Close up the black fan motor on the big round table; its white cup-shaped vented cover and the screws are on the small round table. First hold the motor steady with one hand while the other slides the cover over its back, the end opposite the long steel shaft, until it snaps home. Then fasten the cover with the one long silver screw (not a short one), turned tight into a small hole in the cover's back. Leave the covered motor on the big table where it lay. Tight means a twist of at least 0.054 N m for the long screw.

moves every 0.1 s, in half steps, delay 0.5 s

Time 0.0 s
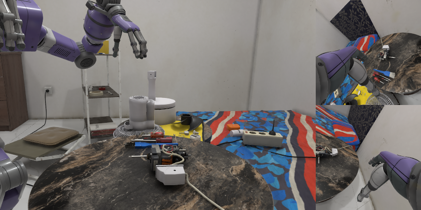C513 R429499362500600500579500438096t515488623i521606624m504606625r487607622e377458309 L475505453500600500421500562096t515512623i521394624m504394625r487393622e419507508

hold
R500506500 L500506500e502508498
R502520498e510528497 L502520500e507526491
R502536498e516550495 L502536498e513548487
R502550500e519562492 L502548498e513562485
R502556500500500502500e519566492 L500554500500500502500e511568485
R500552500e520560494 L500552500e509564485
R500544500500500500500e516552495 L500546500e507556487
R500534500e514542497 L500536500e507546491
R498534500e514540497 L500534500e507546491
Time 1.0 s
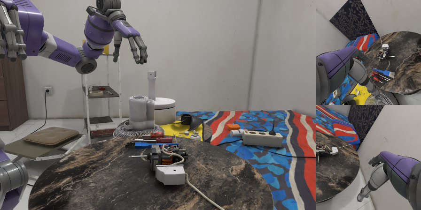C513 R430505362500600500579500438096t515488623i521606624m504606625r487607622e379464309 L475511453500600500421500562096t515512623i521394624m504394625r487393622e420513507

R498534502e514538497 L500534500e505544492
R498530502e512536499 L498530502500500498500e505542492
R498518502e510528499 L498518502e509532493
Le510514495
hold
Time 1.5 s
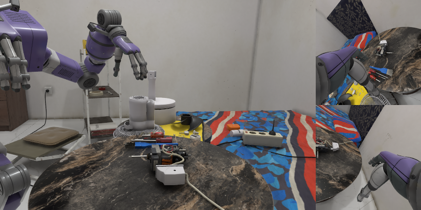C513 R430518362500600500579501438096t515488623i521606624m504606625r487607622e383479307 L475523453499600500421499562096t515512623i521394624m504394625r487393622e423529503

hold
hold
L500502500
hold
R502504504504502498500
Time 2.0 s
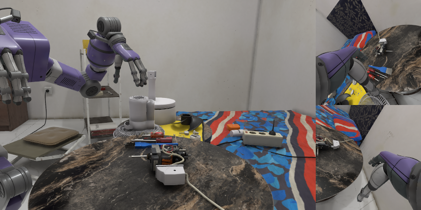C513 R429523362500600500579501438096t515488623i521606624m504606625r487607622e386487307 L475528453500600500421500562096t515512623i521394624m504394625r487393622e425538501

R509506509510508497500
R515510515518512497500e504508502
R522514520524518494500e504510500
R526518526532524493500e506514502
R531520532538528493500e508522501
R537522535544534492500e510526503
R541524539550540494500e510528503
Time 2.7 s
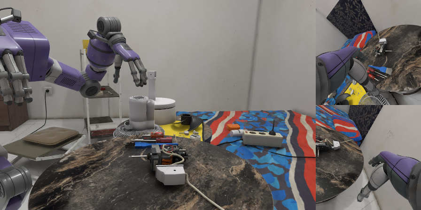C513 R430523363501600504577502436096t515488623i521606624m504606625r487607622e387488307 L475528453500600500421500562096t515512623i521394624m504394625r487393622e425538501

R546524542556546495500e510528505
R550524542558552497500e510534503
R553526540562556501500e513536509
R555528540567560505500e511538507
R555528536567564509500e508538505
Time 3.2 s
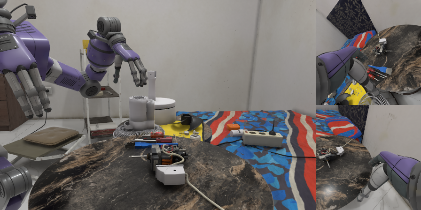C513 R437527371509595529563517425096t515488623i521606624m504606625r487607622e389492308 L475528453500600500421500562096t515512623i521394624m504394625r487393622e425538501

R555530532567568513500e509540507
R556532528570570516500e509542509
R556534526572572522500e509544511
R552538522572572526500e507540511
R548540518571570528500e505542514
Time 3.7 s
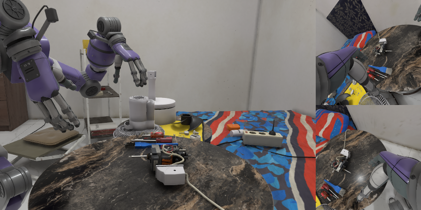C513 R453534385537564567521565427096t515488623i521606624m504606625r487607622e392502310 L475528453500600500421500562096t515512623i521394624m504394625r487393622e425538501

R541542517567564531500e505542514
R539544515569564533500e503542514
R535544513567562535500e501540514
R531544514563556535500e501538516
R525542512559550533500e501534514
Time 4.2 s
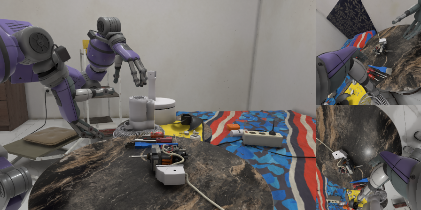C513 R470542392574530560473595486096t515488623i521606624m504606625r487607622e395513313 L475528453500600500421500562096t515512623i521394624m504394625r487393622e425538501

R521540512555546532500e499532512
R519534513551540530500e499528512
R515532511548534528500e499526512
R513530509542530525500e497524510
R511524509536526521500e499520510
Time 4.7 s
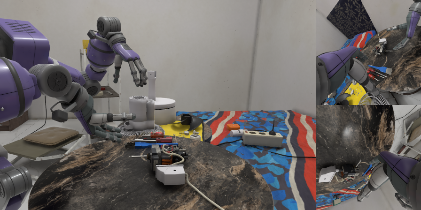C513 R481553395592529528460568562096t515488623i521606624m504606625r487607622e396524317 L475528453500600500421500562096t515512623i521394624m504394625r487393622e425538501

R509520507530520518500e499516508
R504514506523514512500e498512506
R502510504517510509500e498508504
R502506502508506505500
hold
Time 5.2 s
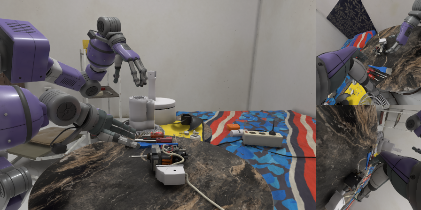C513 R486563398588546511477520595096t515488623i521606624m504606625r487607622e396531321 L475528453500600500421500562096t515512623i521394624m504394625r487393622e425538501

hold
R512516501500500494500t500502501i500498501m500498500r500498500 L489506519500506500500e482508505
R526534502501500488500t500505501i500497501r500496500 L477512542500514500500e459514513
R532540503501500486500t500523504i500488503m500493501 L469518561500518500500e437512519
R530534504501500488500t500501500i500498500m500497500 L464518571500522500500e424504524
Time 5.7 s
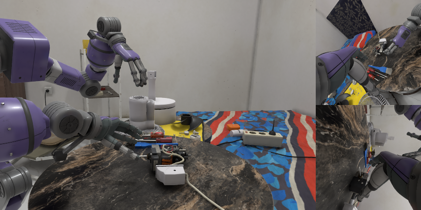C513 R487568399584554510489499599096t515488623i521606624m504606625r487607622e396534322 L475528453500600500421500562096t515512623i521394624m504394625r487393622e425538501

R526526502501500492500t500496499i500501500 L460520577500524500500e418496525
R522518502 L462524581500526500500e412488525
R518512501 L477526588502524500500e424472524
R514506503 L501526586502520500500e446458522
R514508501 L533528580500514500500e476450520
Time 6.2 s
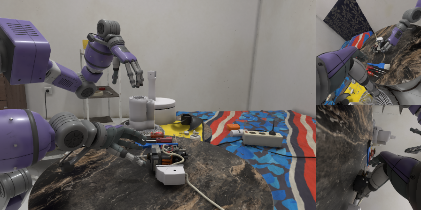C513 R492573400587548510489499599091t515496625i521601626m504603626r488603622e396538326 L470531461500600500427500568096t515512623i521394624m504394625r487393622e417540503

R512506503 L556528572500510500500e511454515
R508504499 L561526559502506500500
L558524549502504498500
R500500500 L547518540502504498500
L536512529
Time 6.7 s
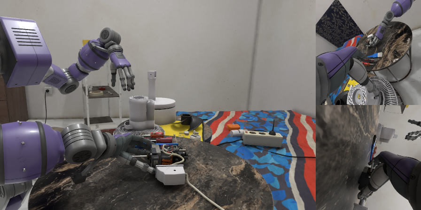C513 R498578400589545510489499599095t515492624i521602625m504602625r488603622e397543333 L464537484501600500444501583096t515512623i521394624m504394625r487393622e396535510

L519506514
L506502505
L502500500502500500500
hold
hold
